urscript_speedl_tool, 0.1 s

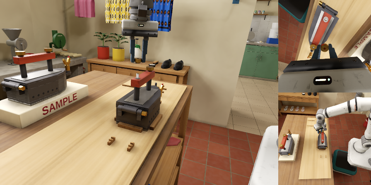R 2 109 632, 0 100 1, -99 0 -15, 26. Camera 1139, 2 34 94, 100 -5 0

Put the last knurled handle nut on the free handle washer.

speedl(in_tool([0.192, 0.044, 0.003, -0.01, 0.03, -0.56]), a=5)
rq_move(205)
